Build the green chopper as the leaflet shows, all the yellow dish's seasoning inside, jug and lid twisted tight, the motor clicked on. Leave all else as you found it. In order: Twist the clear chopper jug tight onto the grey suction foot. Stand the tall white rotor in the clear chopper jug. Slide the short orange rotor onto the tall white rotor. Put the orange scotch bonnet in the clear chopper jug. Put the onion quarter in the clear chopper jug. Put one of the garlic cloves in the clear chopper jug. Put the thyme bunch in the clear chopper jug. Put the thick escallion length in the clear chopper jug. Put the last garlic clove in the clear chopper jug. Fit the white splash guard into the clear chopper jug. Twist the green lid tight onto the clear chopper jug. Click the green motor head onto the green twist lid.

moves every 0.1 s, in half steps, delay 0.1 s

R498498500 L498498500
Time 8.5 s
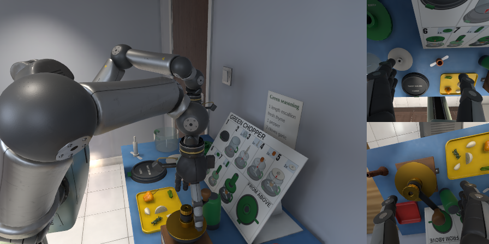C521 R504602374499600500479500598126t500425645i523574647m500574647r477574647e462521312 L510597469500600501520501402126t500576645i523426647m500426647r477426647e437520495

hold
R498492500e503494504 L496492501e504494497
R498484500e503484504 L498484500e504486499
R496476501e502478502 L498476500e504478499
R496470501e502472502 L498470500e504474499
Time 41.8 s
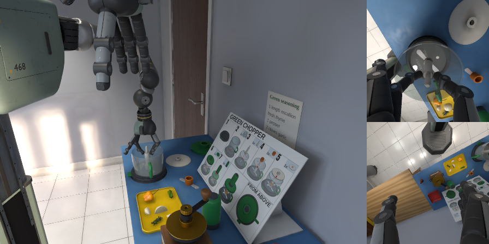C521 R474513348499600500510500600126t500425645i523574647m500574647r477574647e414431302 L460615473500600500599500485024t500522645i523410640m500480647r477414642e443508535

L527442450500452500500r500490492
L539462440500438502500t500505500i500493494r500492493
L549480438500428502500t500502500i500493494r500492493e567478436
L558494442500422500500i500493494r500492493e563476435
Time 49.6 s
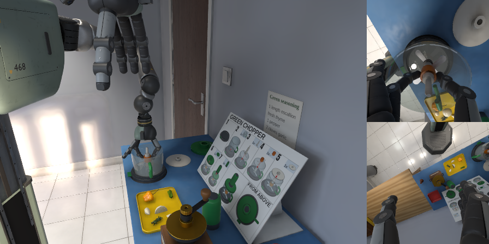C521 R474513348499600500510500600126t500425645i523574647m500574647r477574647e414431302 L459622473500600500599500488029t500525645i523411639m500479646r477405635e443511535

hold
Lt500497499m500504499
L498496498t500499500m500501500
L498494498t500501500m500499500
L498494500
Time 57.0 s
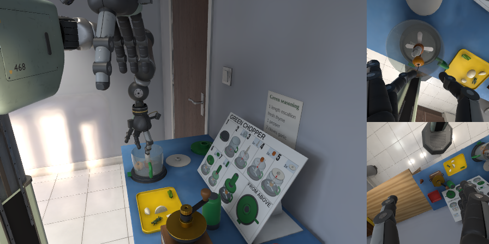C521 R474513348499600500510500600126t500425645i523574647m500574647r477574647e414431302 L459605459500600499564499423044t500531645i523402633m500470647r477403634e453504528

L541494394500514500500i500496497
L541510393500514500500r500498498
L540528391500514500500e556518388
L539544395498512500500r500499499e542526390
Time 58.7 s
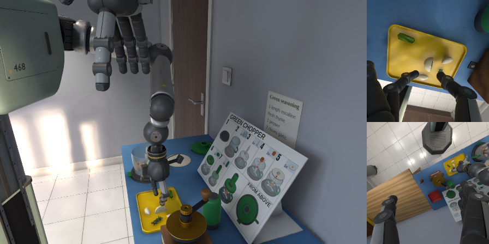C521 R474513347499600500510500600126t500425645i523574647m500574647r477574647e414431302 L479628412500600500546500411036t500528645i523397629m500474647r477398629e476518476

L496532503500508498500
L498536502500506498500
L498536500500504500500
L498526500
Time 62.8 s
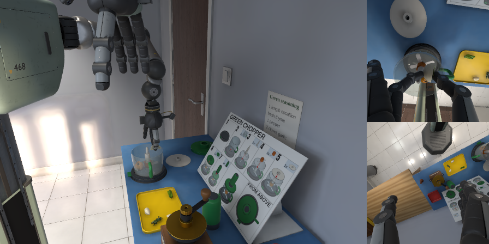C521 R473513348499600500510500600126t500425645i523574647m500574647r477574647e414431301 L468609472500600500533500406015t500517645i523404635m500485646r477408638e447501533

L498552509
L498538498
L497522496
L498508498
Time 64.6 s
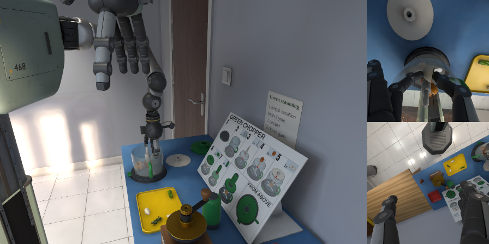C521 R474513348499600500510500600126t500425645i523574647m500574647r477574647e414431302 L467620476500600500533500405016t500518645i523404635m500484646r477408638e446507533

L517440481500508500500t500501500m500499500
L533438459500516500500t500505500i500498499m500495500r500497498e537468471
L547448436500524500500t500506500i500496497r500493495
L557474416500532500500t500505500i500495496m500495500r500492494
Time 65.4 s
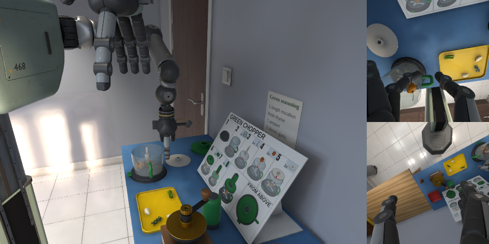C521 R474513348499600500510500600126t500425645i523574647m500574647r477574647e415431302 L485609451499600500501500400028t500524645i523399631m500478646r477400632e466502512

L522544382498538498500e548526377
L512544380498538498500r500497497
L504544381500538498500r500499499
L495540389500534498500
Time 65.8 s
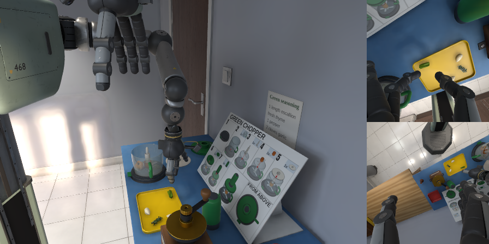C521 R474513348499600500510500600126t500425645i523574647m500574647r477574647e414431302 L491620423499600500469500405029t500524645i523398629m500478646r477398629e477509480

L490532406500528500500
L490522435498520500500
L491512461498512498500
L493506485
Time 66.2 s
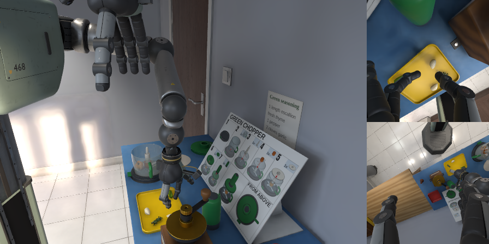C521 R474513347499600500510500600126t500425645i523574647m500574647r477574647e414431302 L490627405499600500452500412029t500524645i523398629m500478646r477397629e478514465

hold
L498498502
L498498502500500500500
hold
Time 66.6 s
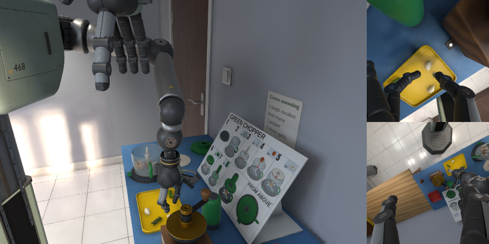C521 R474513348499600500510500600126t500425645i523574647m500574647r477574647e414431302 L489627403500600500451499413029t500524645i523398629m500478646r477397629e478514464

L500504502
L500510500
L500522500
L500532502
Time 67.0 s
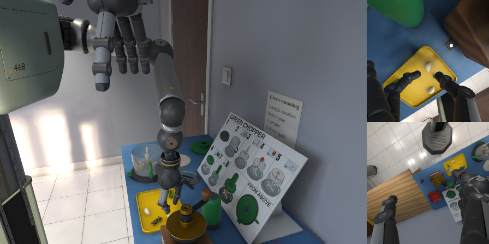C521 R474513347499600500510500600126t500425645i523574647m500574647r477574647e414431302 L490629403499600500451500413029t500524645i523398629m500478646r477397629e477516463

L500536502500498498500
L498536500
L498526502
L498516502
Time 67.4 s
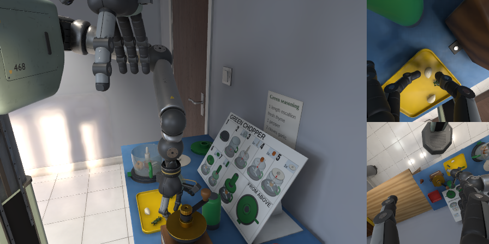C521 R474513347499600500510500600126t500425645i523574647m500574647r477574647e414431302 L490636403500600500451500413029t500524645i523398629m500478646r477397629e476520461

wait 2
L498500502
hold
Lt500498500m500501500
Lt500495500m500504500
L498498502t500491500m500508500
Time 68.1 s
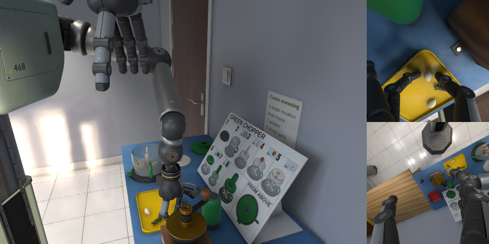C521 R474513347499600500510500600126t500425645i523574647m500574647r477574647e414431301 L490638403500600500451500413027t500523645i523398629m500478646r477397629e476521461

Lt500495500m500510500
Lt500495500m500504500
Lt500495500m500504500
Lt500497499i500501501m500502499r500501501
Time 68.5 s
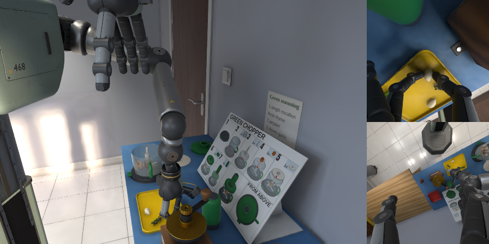C521 R474513347499600500510500600126t500425645i523574647m500574647r477574647e414431302 L490638403500600500451500413015t500517645i523398629m500485647r477397629e476521461

Lt500498499i500504503m500503499r500504504
Lt500497499i500505504m500505498r500505504
Li500505504
Li500504503
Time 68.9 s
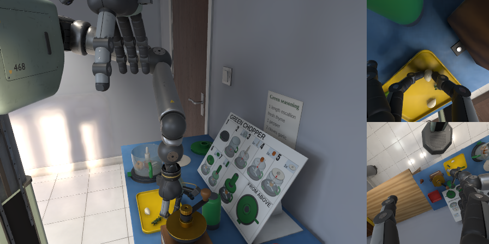C521 R474513347499600500510500600126t500425645i523574647m500574647r477574647e414431302 L490638403500600500451500413014t500517645i523402633m500485646r477402633e476521461

Lm500504499r500503502
hold
hold
Li500501501r500502502
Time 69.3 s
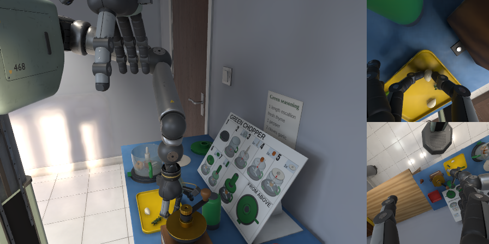C521 R474513347499600500510500600126t500425645i523574647m500574647r477574647e414431302 L490638403500600500451500413014t500517645i523404635m500485646r477404635e476521461

hold
L497500505
hold
hold
hold
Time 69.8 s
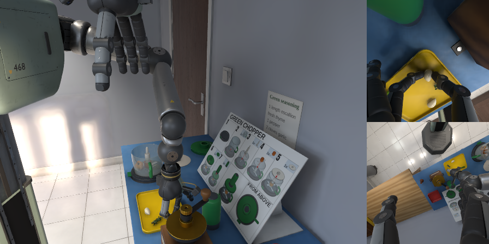C521 R474513347499600500510500600126t500425645i523574647m500574647r477574647e414431302 L490638403500600500451500413014t500517645i523405635m500485646r477406636e476521461

L498494502
L497486505
L497474505
L496462511
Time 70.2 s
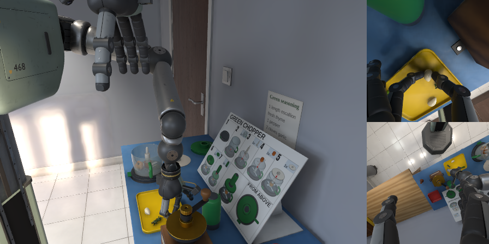C521 R474513347499600500510500600126t500425645i523574647m500574647r477574647e414431301 L490637404500600500451500413014t500517645i523405635m500485646r477406636e476519463

L489452529500496500500
L481446552502494500500
L474442578500490500500
L470444597500488500500
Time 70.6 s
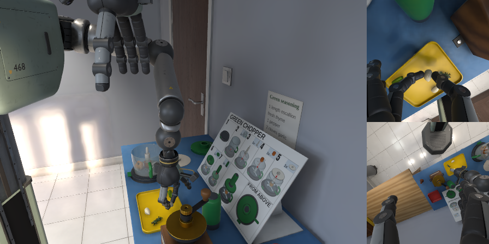C521 R474513347499600500510500600126t500425645i523574647m500574647r477574647e414431301 L487626411501600500454501411014t500517645i523405635m500485646r477406636e478512475

L464444611500486502500
L461444615500486502500
L462446613500486500500
L463448615502486500500
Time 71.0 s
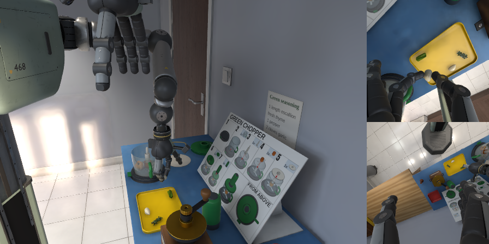C521 R474513348499600500510500600126t500425645i523574647m500574647r477574647e414431301 L481616432500600500462500407014t500516645i523405635m500485646r477406636e474505495

L461454615502486502500e444462610
L462466611500486502500e434468602
L465488604500486502500
L469512593500488500500
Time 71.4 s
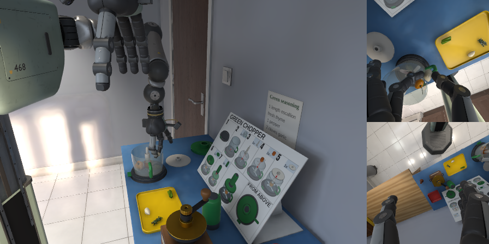C521 R474513348499600500510500600126t500425645i523574647m500574647r477574647e414431302 L472606459500600500474500403014t500516645i523405635m500485646r477406636e457497524

L475538572502492500500
L483554548502494502500
L492560522
L499554504500498500500
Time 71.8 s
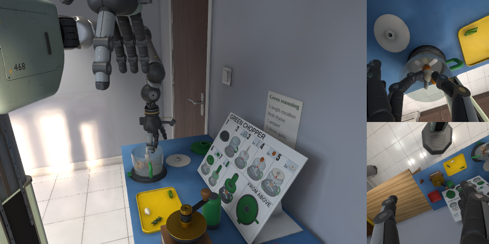C521 R473513348499600500510500600126t500425645i523574647m500574647r477574647e414431302 L467613472499600500479500402014t500516645i523405635m500485646r477406636e450501531

L498540498
L498522498500500498500r500499499
L498510498
Lt500501500i500492494m500498501r500491493
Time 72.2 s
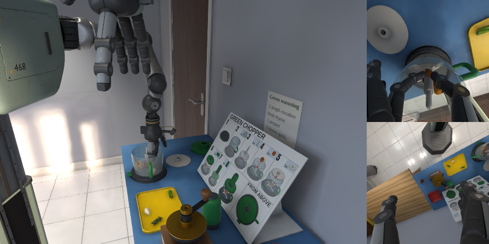C521 R474513348499600500510500600126t500425645i523574647m500574647r477574647e414431302 L467622473500600500480500402008t500514644i523405635m500489645r477406636e450506530

Lt500499500i500494496m500501500r500494495
Li500498499r500498498
L498496498t500497499i500501501m500505498r500503502
L498486498t500501501i500501500m500498501r500500501
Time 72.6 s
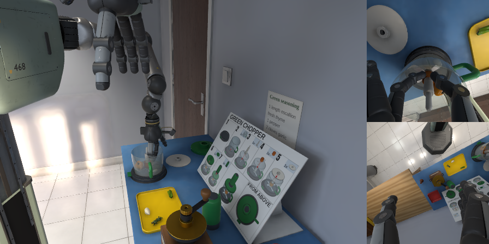C521 R474513348499600500510500600126t500425645i523574647m500574647r477574647e414431302 L467623473500600500480500402007t500514644i523400631m500489646r477400632e450506530

L498472498t500499500i500497497m500500501r500496497
L500452498500498500500t500497499i500498498m500504499r500498498
L506440489500494500500t500496498i500497498r500501501
L518442468500486500500t500500499m500501499r500501501
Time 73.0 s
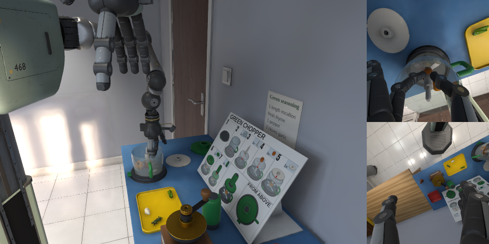C521 R474513348499600500510500600126t500425645i523574647m500574647r477574647e414431302 L467617473500600500481500402005t500513644i523402633m500490646r477399631e449503531

L528454446500478500500t500506501i500496496m500492501r500498499
L542472419500466500500t500510502i500496497m500488502r500497497
L546490400500458500500e576502408
L542504390500454502500m500494501r500498498e576512394
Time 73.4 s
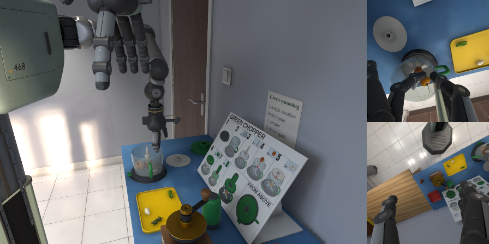C521 R474513348499600500510500600126t500425645i523574647m500574647r477574647e414431302 L474607462500600500497500400010t500515644i523399631m500487646r477399630e457500524

L533514384500452500500t500503500r500498498e567522390
L521524384500450500500e554532390
L508532382500450500500r500496496
L498540380500450498500r500496496
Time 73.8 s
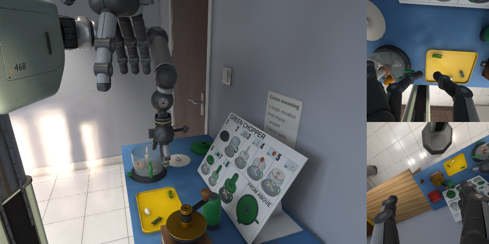C521 R474513348499600500510500600126t500425645i523574647m500574647r477574647e414431302 L482611437499600501532501405021t500520645i523398629m500482646r477401632e472504501

L490542382500452498500r500496496
L483542387498454498500
L477540399498458498500
L475536421500466500500
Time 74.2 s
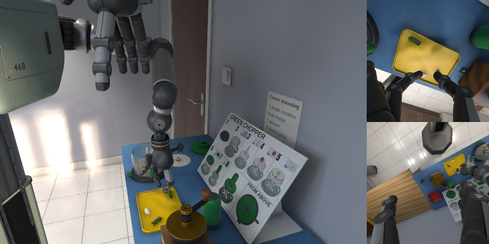C521 R474513347499600500510500600126t500425645i523574647m500574647r477574647e414431302 L480621409500600500567500426022t500521645i523398629m500481646r477401632e477518472

L480530447500478500500
L488520472498488498500
L495510493
L498504502500498500500
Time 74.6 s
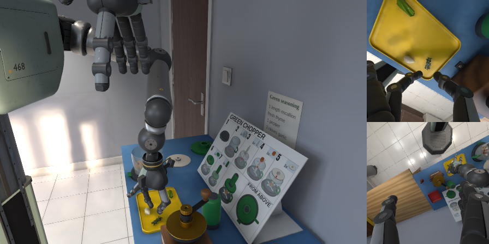C521 R474513347499600500510500600126t500425645i523574647m500574647r477574647e414431301 L477627398500600500577500436022t500521645i523398629m500481646r477401633e476522464

hold
hold
hold
L496504503t500502500m500498500
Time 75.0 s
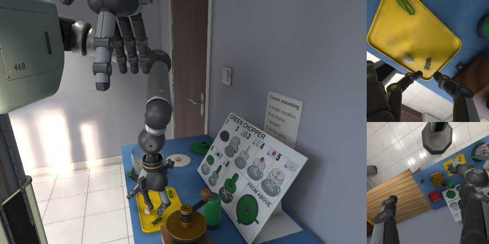C521 R474513348499600500510500600126t500425645i523574647m500574647r477574647e414431301 L477627398500600500577500437022t500521645i523398629m500481646r477401633e475523464

L497510505
L499522506m500498500
L499532506
L499536504498500498500
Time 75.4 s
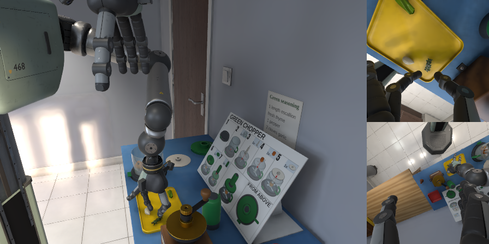C521 R474513347499600500510500600126t500425645i523574647m500574647r477574647e414431301 L477631399500600500577500437025t500522645i523398629m500480647r477401633e475525464

L498534502
L498526502
L498516502
L498506502
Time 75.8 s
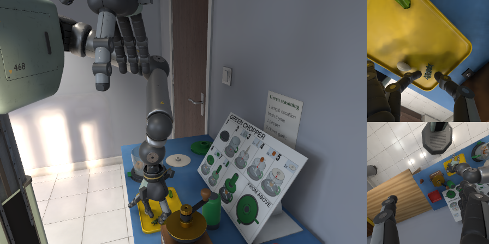C521 R474513347499600500510500600126t500425645i523574647m500574647r477574647e414431301 L477637399500600500577500437026t500523645i523398629m500479647r477401633e473528463

hold
L498500502
hold
Lt500498500m500501500
Lt500495500m500504500
hold
Lt500495500m500504500
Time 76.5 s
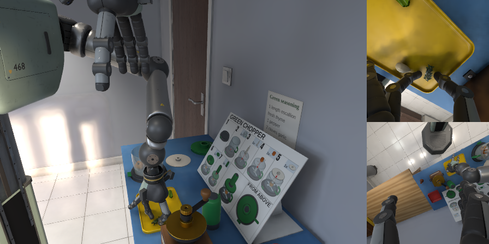C521 R474513347499600500510500600126t500425645i523574647m500574647r477574647e414431301 L477638399500600500577499437022t500521645i523398629m500481646r477401633e473529463

Lt500495500m500504500
Lt500495500m500504500
Lt500495500m500504500
Lt500499500m500501500r500496497
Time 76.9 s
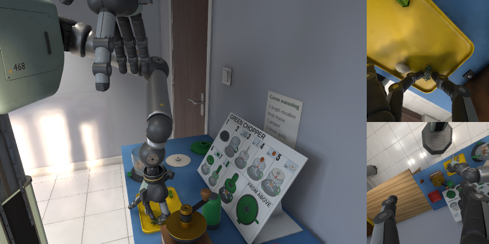C521 R474513347499600500510500600126t500425645i523574647m500574647r477574647e414431301 L477638399501600499577499437013t500516645i523398629m500485647r477401633e473529463

Lt500498499i500503503m500504498r500498498
Li500506505r500501500
Lt500496499m500506498r500503502
Lm500505499r500506505
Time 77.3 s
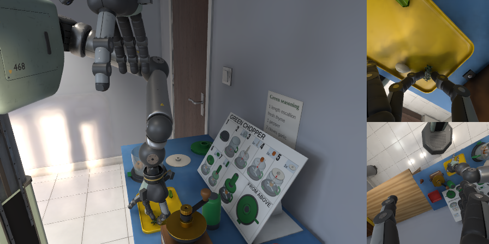C521 R474513347499600500510500600126t500425645i523574647m500574647r477574647e414431301 L477638399501600499577499437012t500516645i523401632m500486646r477401632e473529463

Li500504503
Li500505503r500505504
hold
L496498501i500504502
L496494501
